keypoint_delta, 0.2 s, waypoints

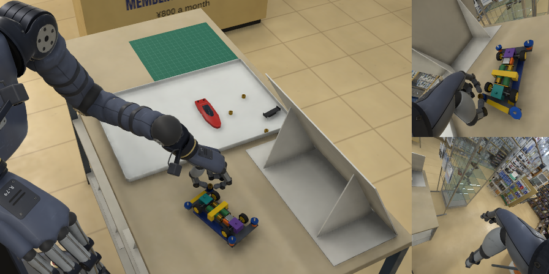R -190 542 341, 0 100 0, 90 0 -43, 96, tips 15 -12 123, 21 106 124, 4 106 125, -13 107 122, -28 104 102. L 14 977 810, 0 100 0, -100 0 -3, 6, tips 17 -31 106, 21 -61 107, 7 -45 69, -10 -42 63, -22 -41 57. Base. Camera 1010, 0 70 71, 100 0 0

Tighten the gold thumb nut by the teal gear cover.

R500500500t500500500 L500500500505500500496500500t504497499i498504499m500500499r500500500l500500500 B500500500
